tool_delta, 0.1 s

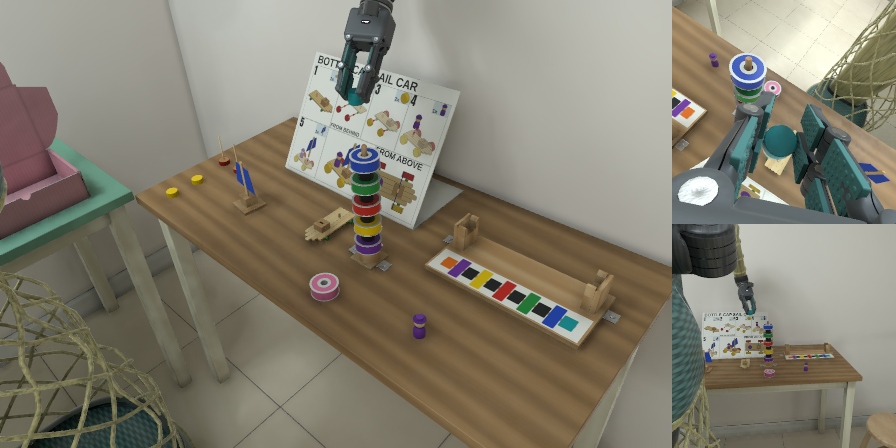R 4 405 948, -31 70 -65, -90 -1 43, 29. Camera 721, -5 61 79, 100 7 0

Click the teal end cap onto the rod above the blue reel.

R532454532493500507491
